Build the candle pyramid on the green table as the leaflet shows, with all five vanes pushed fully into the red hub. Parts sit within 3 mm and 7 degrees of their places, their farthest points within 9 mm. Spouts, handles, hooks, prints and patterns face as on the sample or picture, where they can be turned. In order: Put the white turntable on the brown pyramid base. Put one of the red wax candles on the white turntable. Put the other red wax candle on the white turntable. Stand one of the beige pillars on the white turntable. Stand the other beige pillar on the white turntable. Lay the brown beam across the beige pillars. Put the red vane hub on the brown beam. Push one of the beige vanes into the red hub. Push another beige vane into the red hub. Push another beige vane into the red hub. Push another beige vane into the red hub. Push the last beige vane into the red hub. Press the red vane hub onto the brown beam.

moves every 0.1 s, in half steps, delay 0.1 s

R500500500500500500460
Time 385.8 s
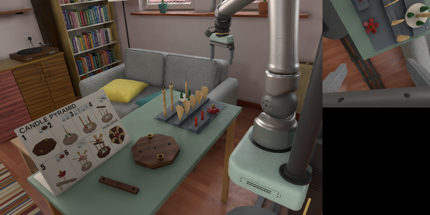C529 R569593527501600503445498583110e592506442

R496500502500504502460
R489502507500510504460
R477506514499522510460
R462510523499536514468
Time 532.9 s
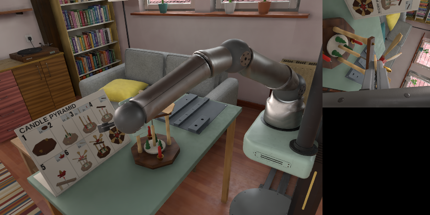C529 R471600418493549587464418544002e550552414

R500500502
hold
hold
R502500500
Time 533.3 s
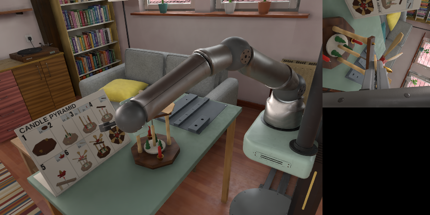C529 R472601419493549587464418544002e550551415

hold
R502500500
R504500502
R504500502
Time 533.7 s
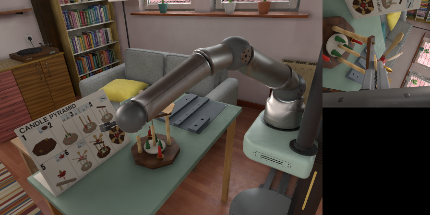C529 R472601419493549587464418544002e550550415

R504500502
R504502504
R504500506
R502500506500500502500
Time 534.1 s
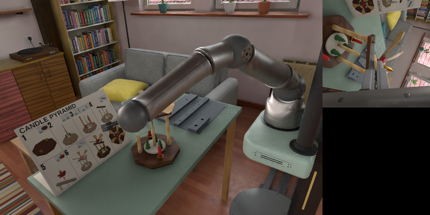C529 R473601420493549587464418544002e551549415

R502502506
R502504506
R502502506
hold
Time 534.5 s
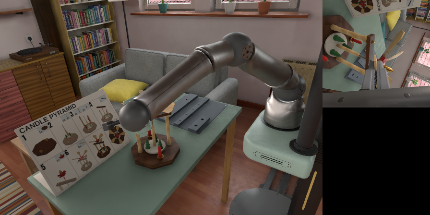C529 R473601421492549587465417544002e551548416

hold
hold
R503496514494500502500
R504490526488500503500
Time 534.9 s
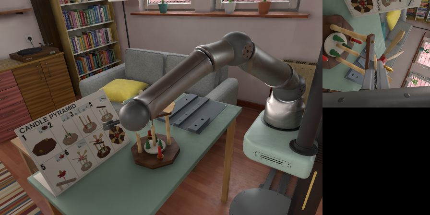C529 R474601421492550586465418544002e552547416

R504492524
R503500512
R503504510498500500500
R505504516
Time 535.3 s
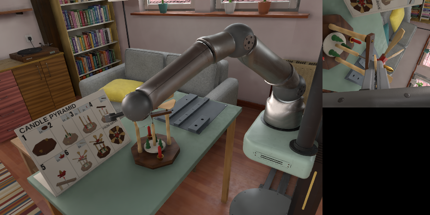C529 R474600426492554584466419548002e554542420

R505504514
R501504508498500500500
hold
hold
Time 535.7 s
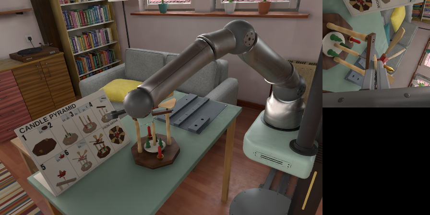C529 R475601428492555583466420549002e554540422

hold
R500496502494500502500
R498492506492500503500
R499494510494500504500
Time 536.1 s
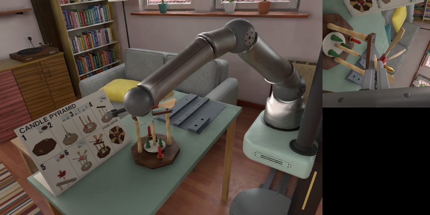C529 R475600429491557582466421551002e555540423

R501500510
R503502510
R503502508
hold
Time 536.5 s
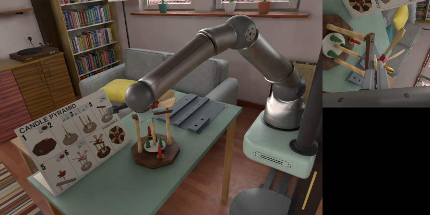C529 R475600431491558581467422553002e556537425

R500500502
hold
hold
R500500502498500500500
R502500504
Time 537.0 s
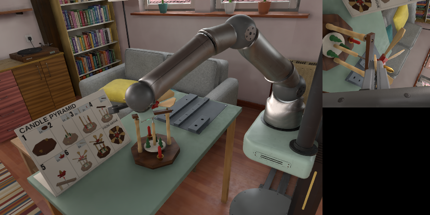C529 R475600431491558581467422553002e556537425

R502498504
R500498504498500500500
hold
hold
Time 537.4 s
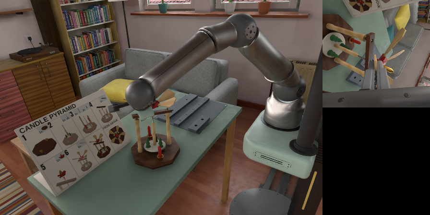C529 R475600432491560579467423554002e556536426

hold
R500502500502500500500
R500502496504500500500
R499504492506500498500
R499504488506500498500
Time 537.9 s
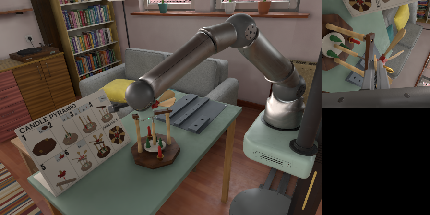C529 R475600431491559580467422553002e556537425

R497504486506500498500
R497506486506502500500
R497506486508502501500
R499506484508502499500
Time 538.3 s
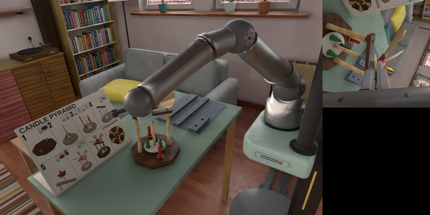C529 R475601429492555583467420549002e554540422

R497506484506502498500
R497504486506502500500
R497504486508500501500
R499504488506500498500
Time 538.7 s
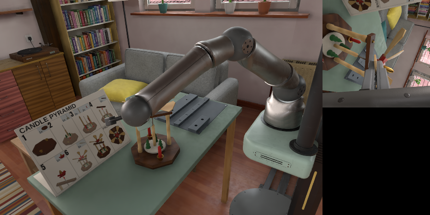C529 R474602425493550586467417545002e552545418

R499504492504500498500
R498502496
R500500498502500500500
R500500498
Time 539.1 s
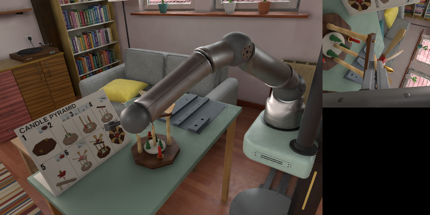C529 R474603423494547588467416542002e551548416

hold
R500500500
hold
R502500500498498500500
R502498500496496500500
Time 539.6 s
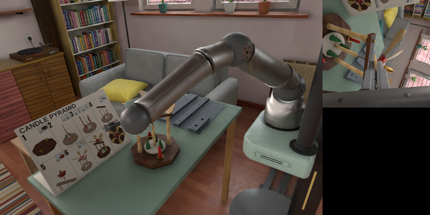C529 R474603423494546588467415542002e551548416

R502498500
hold
hold
R500500500500500500526
